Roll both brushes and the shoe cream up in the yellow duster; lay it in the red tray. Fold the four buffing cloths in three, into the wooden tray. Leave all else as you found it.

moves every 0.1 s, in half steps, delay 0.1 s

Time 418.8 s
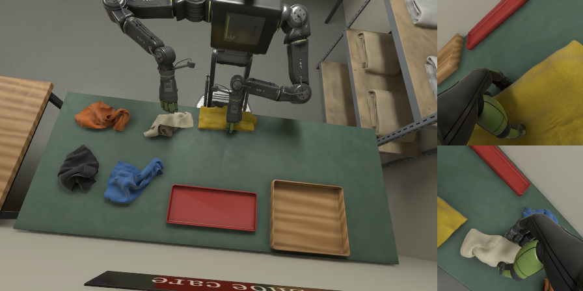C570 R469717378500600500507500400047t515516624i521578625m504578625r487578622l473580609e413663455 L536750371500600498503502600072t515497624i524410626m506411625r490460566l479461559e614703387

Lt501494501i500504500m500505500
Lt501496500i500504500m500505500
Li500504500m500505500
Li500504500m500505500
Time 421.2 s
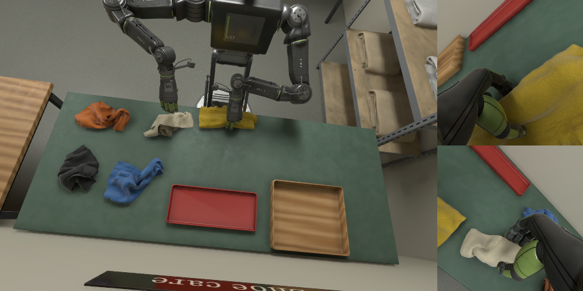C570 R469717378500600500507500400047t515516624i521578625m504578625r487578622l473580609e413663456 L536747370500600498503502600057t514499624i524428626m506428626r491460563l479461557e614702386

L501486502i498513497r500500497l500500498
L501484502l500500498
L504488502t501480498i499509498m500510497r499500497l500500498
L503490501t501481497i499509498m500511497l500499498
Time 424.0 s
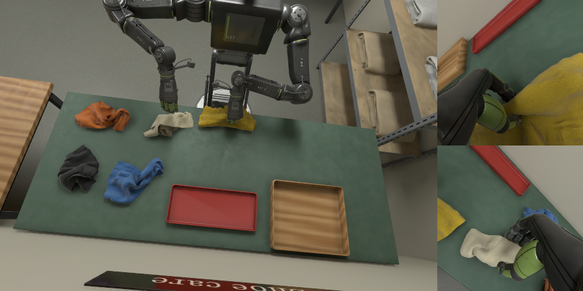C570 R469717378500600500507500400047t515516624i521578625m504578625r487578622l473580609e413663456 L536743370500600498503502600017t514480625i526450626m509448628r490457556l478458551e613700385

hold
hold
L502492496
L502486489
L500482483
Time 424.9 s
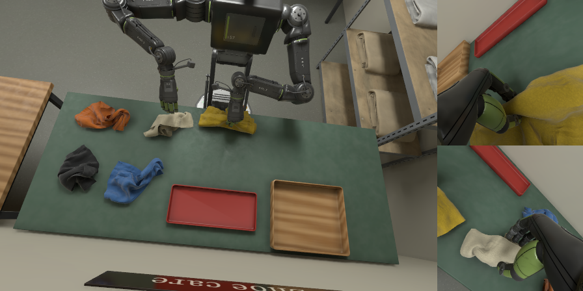C570 R469717377500600500507500400047t515516624i521578625m504578625r487578622l473580609e413662456 L535738364500600498503502600017t513480625i526450626m509447628r490457556l478458551e613696383

L498480477498502501500
L500482478498502501500
L500482478
L498482477497500499500
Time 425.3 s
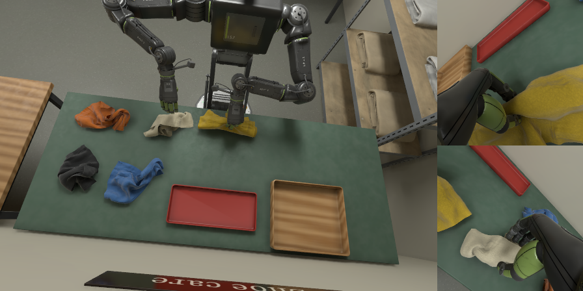C570 R469717378500600500507500400047t515516624i521578625m504578625r487578622l473580609e413662456 L535734359500600497505503600017t513480625i526450626m509447628r490457556l478458551e613693382

L498484477497502499500
L499486481498502501500
L501488487
L503492493498500501500
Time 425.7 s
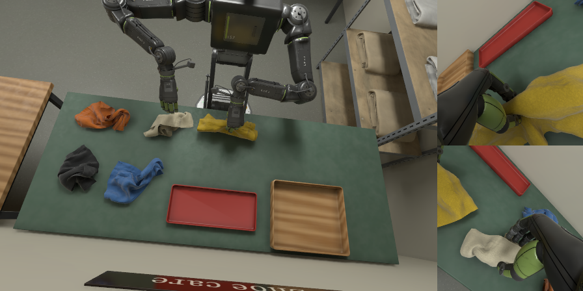C570 R469717378500600500507500400047t515516624i521578625m504578625r487578622l473580609e413662456 L534732354500600495505505600017t513480625i526450626m509447628r490457556l478458551e613691382

L503496501
hold
hold
hold
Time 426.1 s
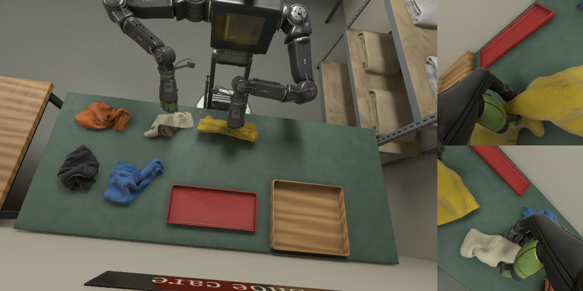C570 R469717378500600500507500400047t515516624i521578625m504578625r487578622l473580609e413662456 L534731353500600495505505600017t513480625i526450626m509447628r490457556l478458551e613691382

hold
hold
L502498503
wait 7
L501496502
L504488495497500499500
L508478487
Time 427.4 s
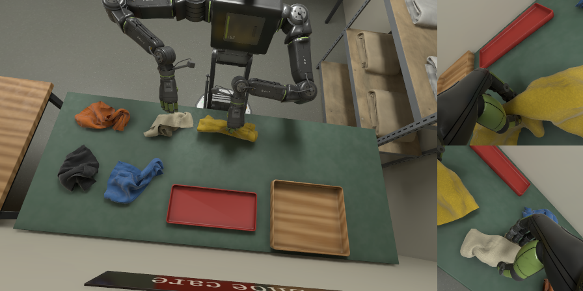C570 R469717378500600500507500400047t515516624i521578625m504578625r487578622l473580609e413662456 L534731353500600495505505600017t513480625i526450626m509447628r490457556l478458551e613691381

L511470478496502501500
L514464471493502500500
L518464466491502501500
L518468463491502501500e519478496
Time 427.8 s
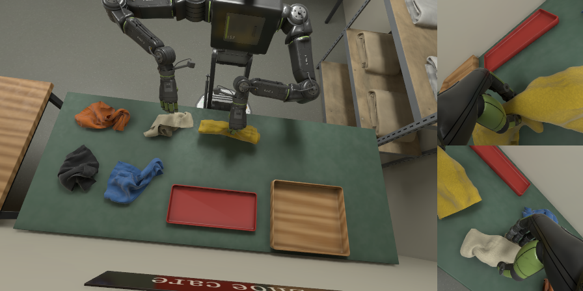C570 R469717378500600500507500400047t515516624i521578625m504578625r487578622l473580609e413662456 L536725347500600490506510599017t513480625i526450626m510447628r490457556l478458551e616687381

L522472461491502501500e518480497
L522474458493504500500e522482500
L522476458494504502500e520484501
L523480460492502503500e518488502
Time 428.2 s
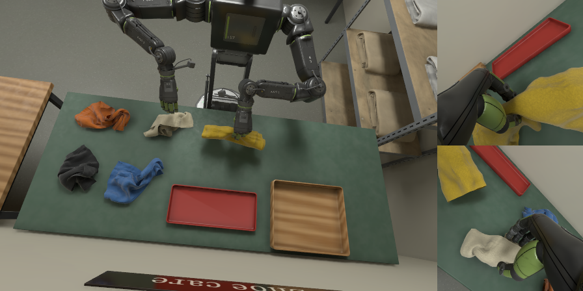C570 R469717378500600500507500400047t515516624i521578625m504578625r487578622l473580609e413662456 L541719337499599485509515598017t513480625i526450626m510447628r490457556l478458551e620683381

L523486462493502500500
L521488466493502500500
L516490474
L512492482
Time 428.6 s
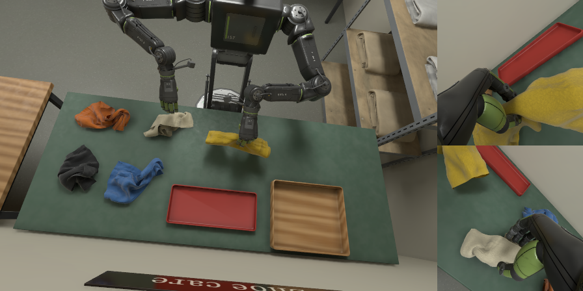C570 R469717378500600500507500400047t515516624i521578625m504578625r487578622l473580609e413663456 L545717329498598480510520597017t513480625i526450626m509447628r490457556l478458551e623682381

L507494493498500501500
L504498499
hold
hold
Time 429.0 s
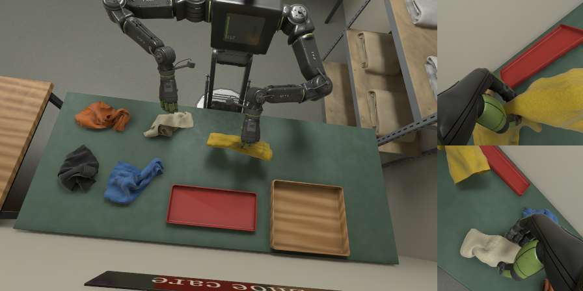C570 R469717378500600500507500400047t515516624i521578625m504578625r487578622l473580609e413663456 L546716327498598479510521597017t513480625i526450626m509447628r490457556l478458551e624682381

hold
B502497500
B508489500
B516478500
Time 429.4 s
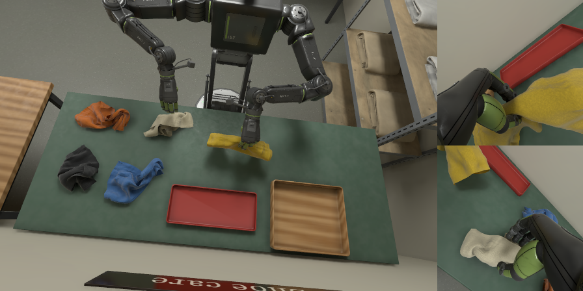C570 R469717377500600500507500400047t515516624i521578625m504578625r487578622l473580609e411663455 L546716327497598479510521597017t513480625i526450626m509447628r490457556l478458551e622682380

B524468501
B530460501
Li494513495 B534454501
B535452500
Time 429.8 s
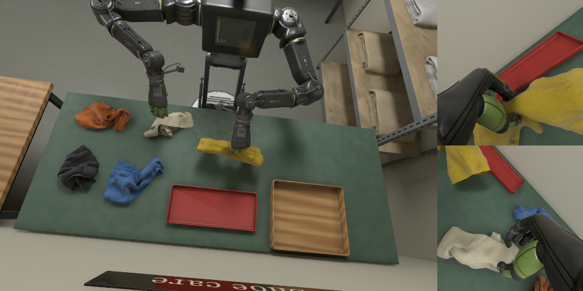C570 R453717367500600500507500400047t515516624i521578625m504578625r487578622l473580609e393663444 L529716317498598479510521597017t513480625i526450626m509447628r490457556l478458551e604682370

B534454501
L505494507 B531458501
Li496514494 B525465500
B518475500
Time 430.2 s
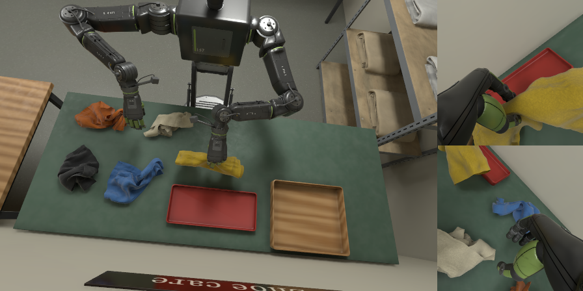C570 R431718354501600501507501400047t515516624i521578625m504578625r487578622l473580609e373663432 L507717304498598479510521597017t512480625i524450626m509448628r490457556l478458551e584682358

B511486500
Lt505468492
Li494512495
hold
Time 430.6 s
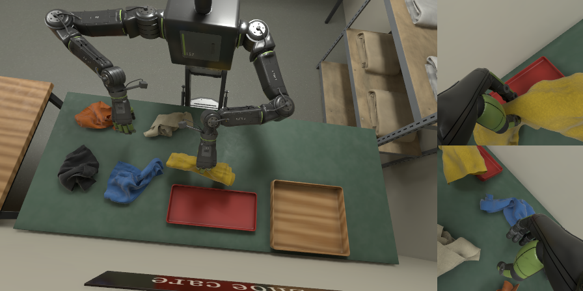C570 R426717351500600500507500400047t515516624i521578625m504578625r487578622l473580609e369662429 L502716301498598479510521597016t511480625i527451625m510447628r490457556l478458551e581682356

hold
hold
hold
hold
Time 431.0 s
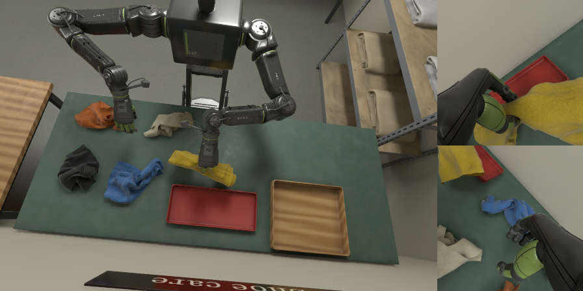C570 R426717351500600500507500400047t515516624i521578625m504578625r487578622l473580609e369663429 L502716301498598479510521597016t510481625i526453625m509447628r490457556l478458551e580682356

hold
hold
hold
R501498502
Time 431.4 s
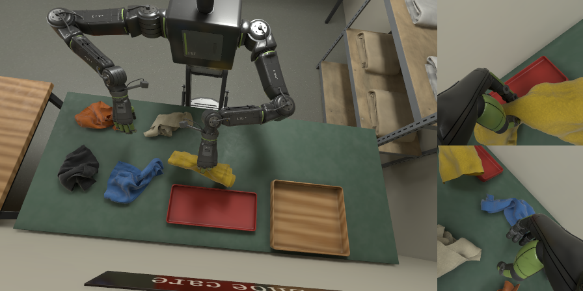C570 R426717352500600500507500400047t515516624i521578625m504578625r487578622l473580609e369663429 L503716301498598479510521597016t510481625i526453625m509447628r490457556l478458551e580682356

hold
hold
hold
hold
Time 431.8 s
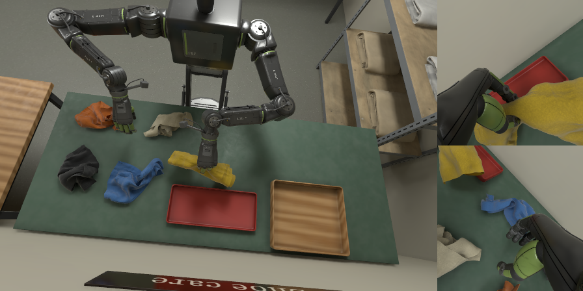C570 R426718351500600500507500400047t515516624i521578625m504578625r487578622l473580609e369663430 L502716301498598479510521597016t510481625i526453625m509447628r490457556l478458551e580682356

hold
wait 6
L508496490498498501500
L513494476
L518494463497496502500
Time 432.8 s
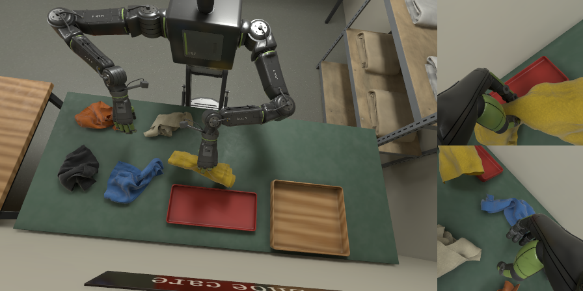C570 R426718351500600500507500400047t515516624i521578625m504578625r487578622l473580609e369663430 L503716299498598479509521597016t510481625i526453625m510447628r490457556l478458551e581682356

L520494452495494503500
L523494445497492502500
L522492441495492503500
L521492439494492502500
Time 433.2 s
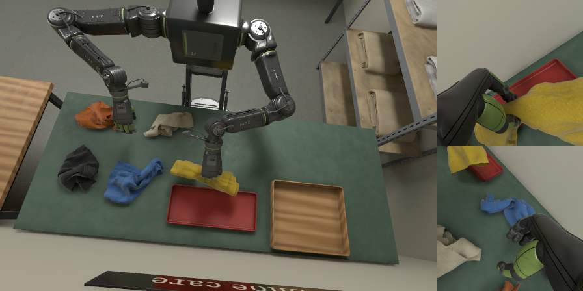C570 R426718351500600500507500400047t515516624i521578625m504578625r487578622l473580609e369663429 L507715288497597476504524597016t510481625i526453625m510447628r490457556l478458551e580681356

L519496440494492502500e484494494
L517496440493492505500e480492492
L516498438493492505500e475496493
L514498439492492503500e471498493
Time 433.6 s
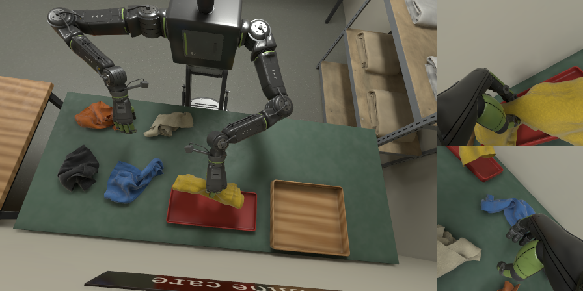C570 R426718351500600500507500400047t515516624i521578625m504578625r487578622l473580609e369663430 L511715274497596472497528596016t510481625i526453625m510447628r490457556l478458551e576680354

L512496440491494504500
L512498440491494504500
L511500439491492504500
L508500441491494504500
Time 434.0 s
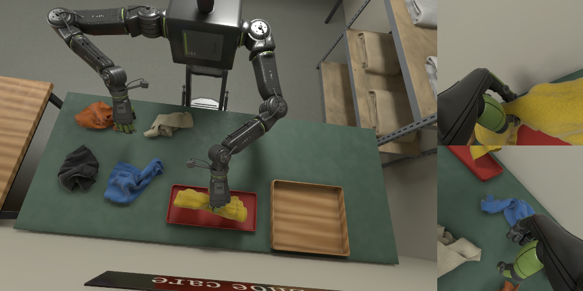C570 R426718351500600500507500400047t515516624i521578625m504578625r487578622l473580609e369663430 L514716259496594467492533594016t510481625i526453625m509447628r490457556l478458551e568680353

L507498447492494503500
L505498455492494503500
L504498463494496502500
L503500473496496501500
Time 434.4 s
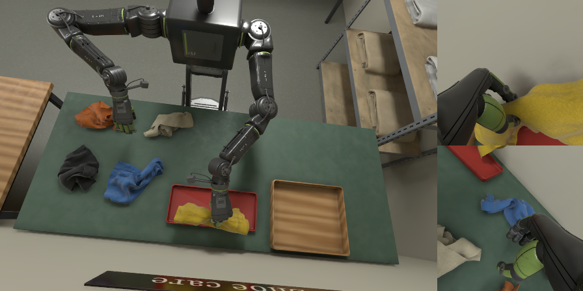C570 R426718351500600500507500400047t515516624i521578625m504578625r487578622l473580609e369663430 L515716247496592462487538592016t510481625i526453625m509447628r490457556l478458551e557679352

L502498482496498501500
L502498492
L503496501498500501500
hold
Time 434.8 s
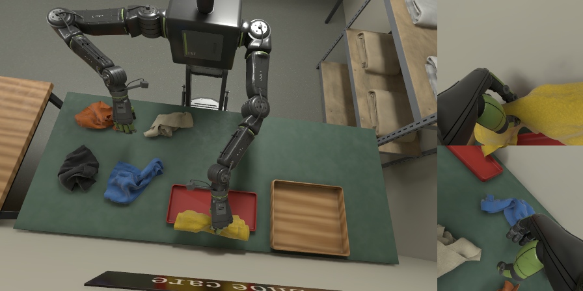C570 R426718351500600500507500400047t515516624i521578625m504578625r487578622l473580609e369662430 L515716243496591460486539591016t510481625i526453625m509447628r490457556l478458551e553678352

hold
hold
L502498503
hold
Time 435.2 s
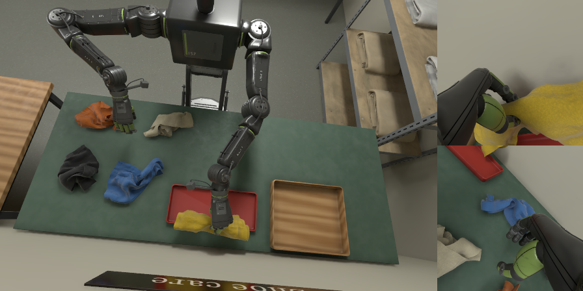C570 R426718351500600500507500400047t515516624i521578625m504578625r487578622l473580609e369662430 L515716243496591460486539591016t510481625i526453625m509447628r490457556l478458551e553678352

hold
hold
hold
hold
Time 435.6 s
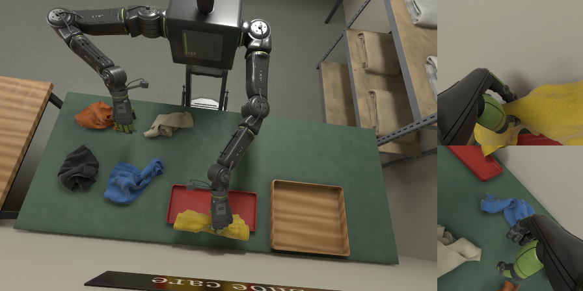C570 R426718351500600500507500400047t515516624i521578625m504578625r487578622l473580609e369662430 L515716243496591460486539591016t510481625i526453625m509447628r490457556l478458551e553678352

hold
hold
hold
hold
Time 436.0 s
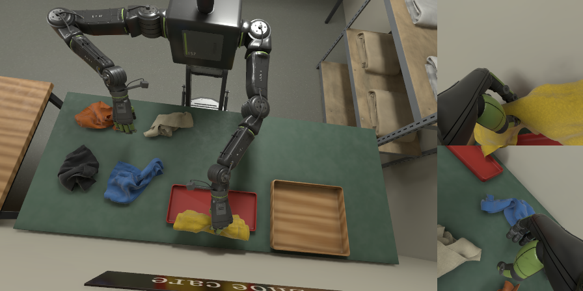C570 R426718351500600500507500400047t515516624i521578625m504578625r487578622l473580609e369662430 L515716243496591460486539591016t510481625i526453625m509447628r490457556l478458551e553678352

hold
L503498505
L503506508498498501500
L504518512497498502500
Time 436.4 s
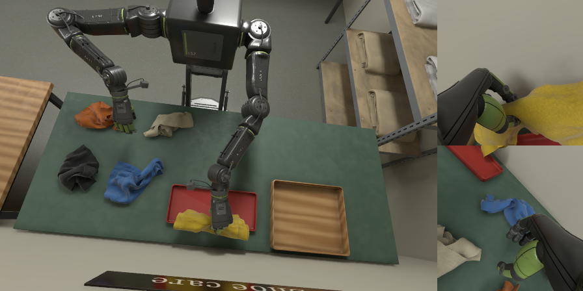C570 R426718351500600500507500400047t515516624i521578625m504578625r487578622l473580609e369662430 L515717243496591459485540591016t510481625i526453625m509447628r490457556l478458551e553679352

L505526518494498502500
L505528521494498502500
L506526523494500502500e524520503
L504526524492500503500e525518505
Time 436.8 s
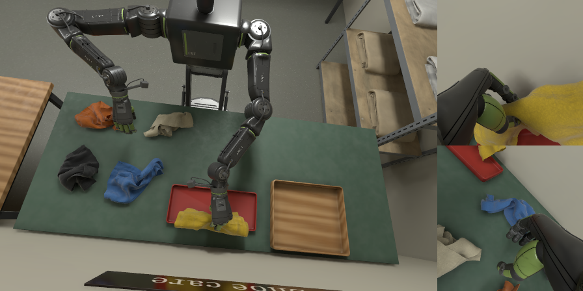C570 R426718351500600500507500400047t515516624i521578625m504578625r487578622l473580609e369663430 L515723247495590456484543589016t510481625i526453625m509447628r490457556l478458551e559684353

L505526525491498501500
L505524528491500501500
L505524528490500502500
L506522530488500501500
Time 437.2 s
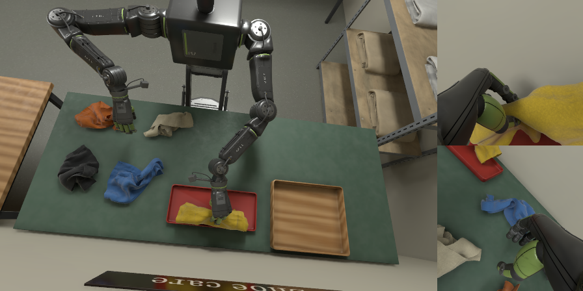C570 R426718351500600500507500400047t515516624i521578625m504578625r487578622l473580609e369662430 L516729252494586450483549586016t510481625i526453625m509447628r490457556l478458551e566690355

L506520530493500500500
L505522528496500501500
L505522528496500501500
L506520530496500501500
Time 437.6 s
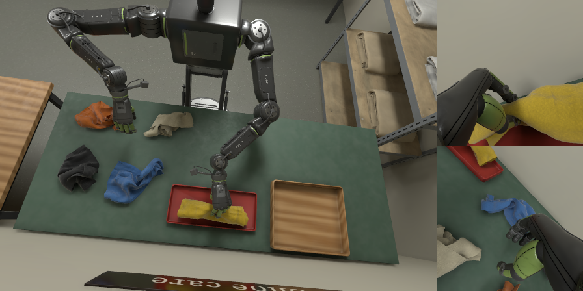C570 R426718351500600500507500400047t515516624i521578625m504578625r487578622l473580609e369662430 L516734258494583445483553583016t510481625i526453625m509447628r490457556l478458551e570695358

L505520528
L505520528
L504520527506500501500
L506518523512500499500
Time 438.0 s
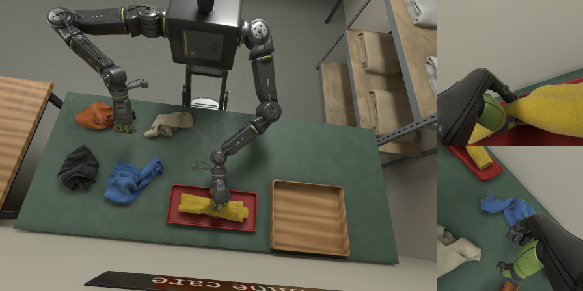C570 R426718351500600500507500400047t515516624i521578625m504578625r487578622l473580609e369662430 L517739264494583444483554582016t510481625i526453625m509447628r490457556l478458551e574699360

L505516518512500499500e503496498
L503512515509500499500e501496497
L501506509e499498498
Lt506473494i495507497m496514492
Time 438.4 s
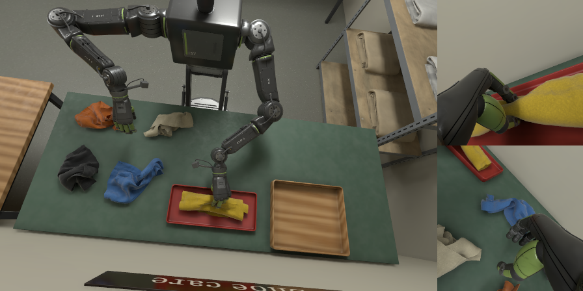C570 R426718351500600500507500400047t515516624i521578625m504578625r487578622l473580609e369663430 L517743267495587450483548586016t510481625i526453625m510447628r490457556l478458551e575698360

Lt506476495i495506497m496513493
Lt506474495i495507497m495514493
Lt506476495i497507497m496513493
Lt506478496m497512494
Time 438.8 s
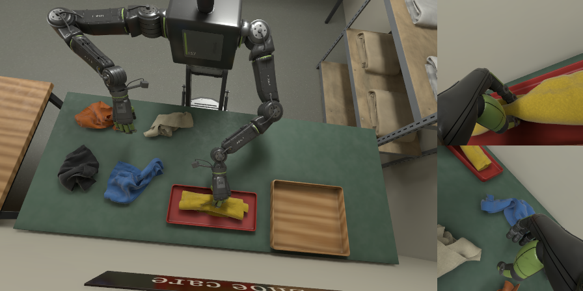C570 R426718351500600500507500400047t515516624i521578625m504578625r487578622l473580609e369663429 L517743267495587450483548586017t510481625i523452625m506447628r490457556l478458551e575698360

Lt506475495i498508497m500513493
Lt506474495
Lt506472494i497509496m498514492
Lt506471494i496510496m496515493
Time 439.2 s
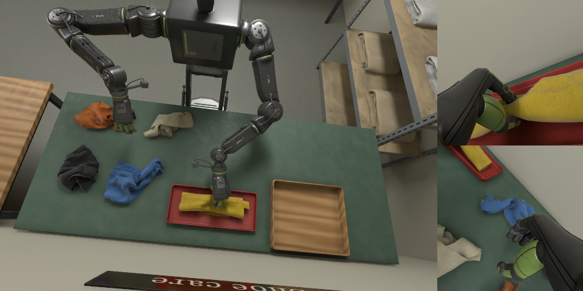C570 R426717351500600500507500400047t515516624i521578625m504578625r487578622l473580609e369663429 L517743267495587450483548586017t511481625i525452625m510447628r490457556l478458551e575698360

hold
Lm495515492
Lt506470492i495512495m495517491
Lt506468491i495513494m495518490
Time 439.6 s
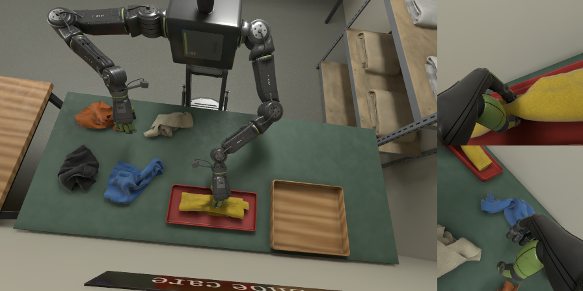C570 R426718351500600500507500400047t515516624i521578625m504578625r487578622l473580609e369663429 L517743267495587450483548586017t511480625i525450625m508446629r490457556l478458551e575698360

Lm497518490
Lt506474494i496506497m498511493r500500501l500501501
L503498501504500499500t505493499i498487502m499490498r500502504l500500503
L503498501507500500500t505511500i499467502m499471498r500502508l501502507
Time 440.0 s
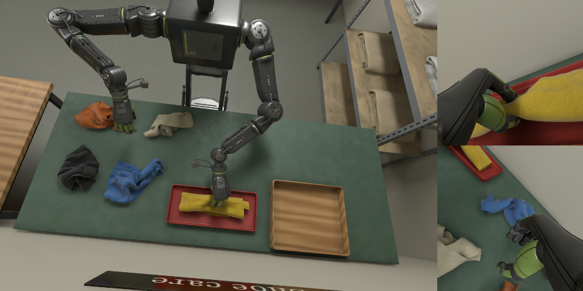C570 R426718351500600500507500400047t515516624i521578625m504578625r487578622l473580609e369663429 L517743267495587451483548586017t511479625i526450626m509445628r490457557l478459552e575698360

L501496502507500500500t503518499i498463500m498471498r500501504l501501504
L501494502507500500500t501520499i498474498m497477498r500500502l500501502
L502494503506500498500t500510499i498488497m498488498r500500502l500500502
L502496503506500498500t500503500i499497499m499495499r500500502l500500502
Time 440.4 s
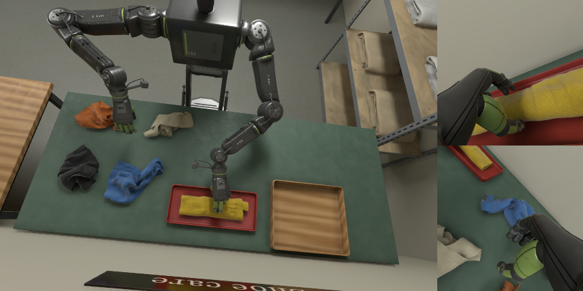C570 R426718351500600500507500400047t515516624i521578625m504578625r487578622l473580609e369663430 L517743267495590456483543589065t515494624i524413626m506415626r490459562l478460556e574697359

L501498502507500500500r500500502
L503496501507500500500t500499500r500500502l500500501
L501496502507500500500
L501496502506500501500r500501501
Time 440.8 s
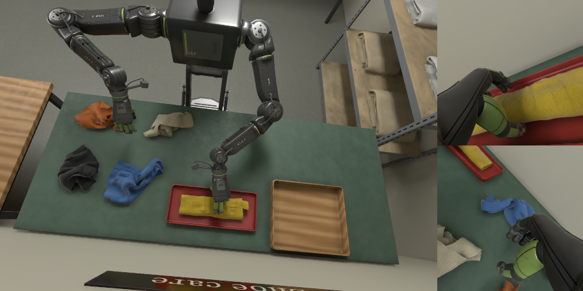C570 R426718351500600500507500400047t515516624i521578625m504578625r487578622l473580609e369663430 L517743268496592461483538591069t515495624i524411625m506411625r490459565l478460559e574695359

L502496503504500499500r500501501l501501501
L504496502504500499500
hold
hold
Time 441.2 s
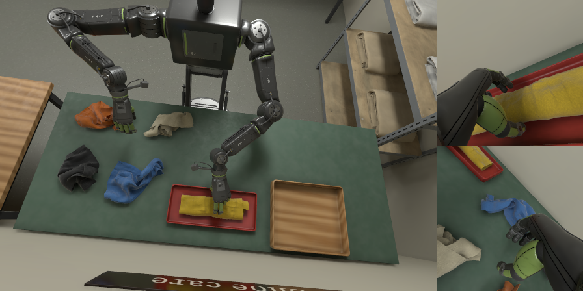C570 R426718351500600500507500400047t515516624i521578625m504578625r487578622l473580609e369663430 L517743268496593464484535592068t515495624i524412626m506411625r490460566l479461560e573695358

L502488503502500499500
L502474503
L503460508504502499500
L504450512509504499500
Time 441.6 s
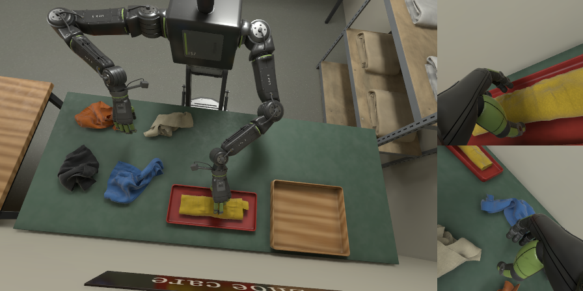C570 R426718351500600500507500400047t515516624i521578625m504578625r487578622l473580609e369663430 L517739268496594466484533593068t515495624i524412626m506411625r490460566l479461560e574692358

L508438522509508496500e524462493
L512432535509510496500e537460497
L519438552509514496500e549466505
L523450565509516496500e558472513
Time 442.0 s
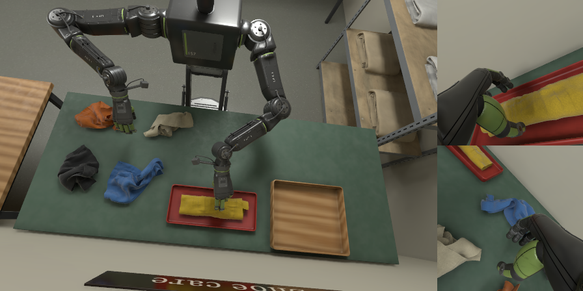C570 R426718351500600500507500400047t515516624i521578625m504578625r487578622l473580609e369663430 L519726274497596473491527596068t515495624i524412626m506411625r490460566l479461560e583685357

L525462568508516494500
L525474568508514494500
L523484562508512497500
L521488556506512498500
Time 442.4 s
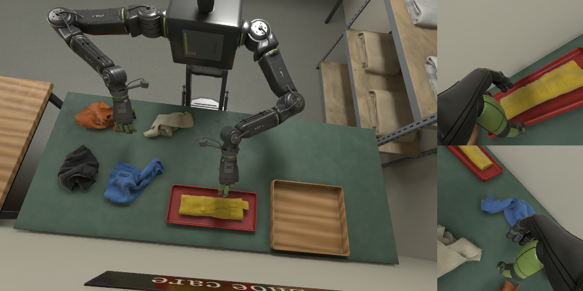C570 R426717352500600500507500400047t515516624i521578625m504578625r487578622l473580609e369663430 L524719289498598479502522598068t515495624i524412626m506411625r490460566l479461560e594681362

L520492550505510497500
L520496542503506498500
L516498533503504498500
L511498526503504501500
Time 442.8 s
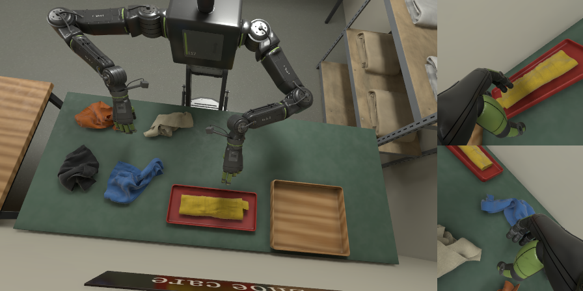C570 R426718351500600500507500400047t515516624i521578625m504578625r487578622l473580609e369663430 L528718299498598482509519598068t515495624i524412626m506411625r490460566l479461560e601681366

L506498515
L502498506
hold
hold
hold
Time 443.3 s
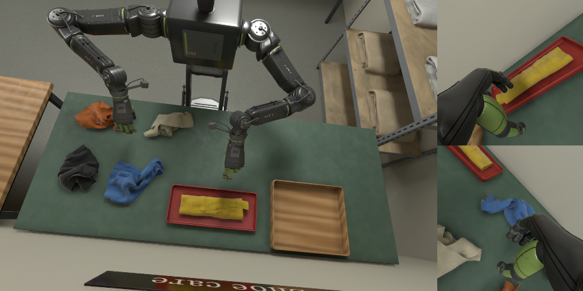C570 R426718351500600500507500400047t515516624i521578625m504578625r487578622l473580609e369663429 L529718302497598483510518598068t515495624i524412626m506411625r490460566l479461560e602681367

hold
Rt500497501i500504501m500501500r500499500
Rt500489502i501513502m500509501r501486494l501493499
Rt500479500i502519501m501519501r502467476l503475492
Rt500477498i502523498m502524500r502464456l506460471
Rt500483497i502516497m502520499r504478454l505468455
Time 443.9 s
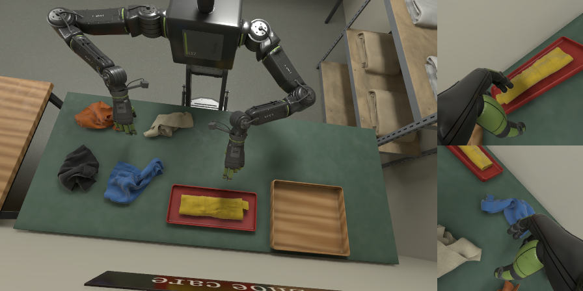C570 R426717351500600500507500400084t515497625i523597627m505595627r489546598l474553600e369663429 L529718301497598483510518598068t515495624i524412626m506411625r490460566l479461560e602681367

Rr502493472
Rt500496499r500500489
Rr500501495l501500494
Rl500501496
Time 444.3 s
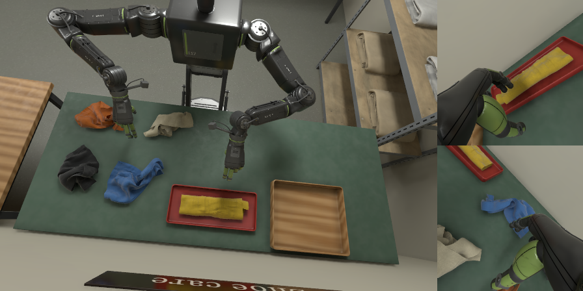C570 R426717351500600500507500400096t515488623i524606624m506606625r491540569l479538563e369663429 L529718302497598483510518598068t515495624i524412626m506411625r490460566l479461560e602681367

hold
Rl500500499e499508498
Rl500500499e500516500 Le498492497
Re500520500 Le502490499
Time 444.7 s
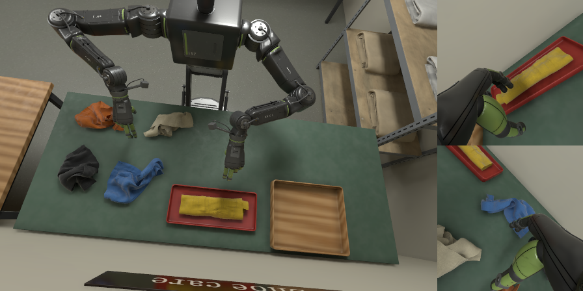C570 R426718351500600500507500400096t515487623i524606624m506606625r490540567l479539560e369664430 L529718302497598483510517598068t515495624i524412626m506411625r490460566l479461560e602680367

L503496501499500498500
Re502518499 Le499498498
R503498501e502524499 L501498502
R504500502e500520500
